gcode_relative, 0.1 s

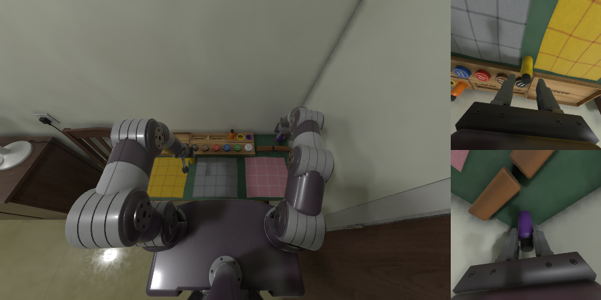R 613 -361 62, 32 -21 -93, 55 84 0, 30. L 431 201 119, 37 1 -93, -2 100 0, 45. Base. Head 0 58. Camera 12 -1 846, 53 0 -85, 0 -100 0

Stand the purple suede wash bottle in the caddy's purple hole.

T1 G91 G1 X-0.1 Y0.2 Z0.9 A0.0 B0.0 C0.0 S28.2
